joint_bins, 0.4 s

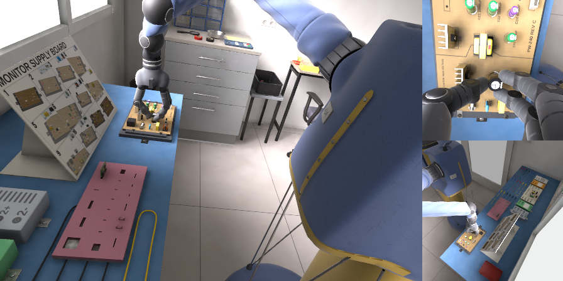R joints 122 43 -127 119 -70 16 -29, 653 -274 56, -6 -4 -100, -98 -17 7, 10, tips 0 -17 176, 15 19 178, -15 12 178. Torso joints 577. Camera 427 577 531, 0 -84 -53, -98 -11 17

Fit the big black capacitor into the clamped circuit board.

134 124 131 128 126 136 131 23 128 126 128 128 130 128 128 130 128 129
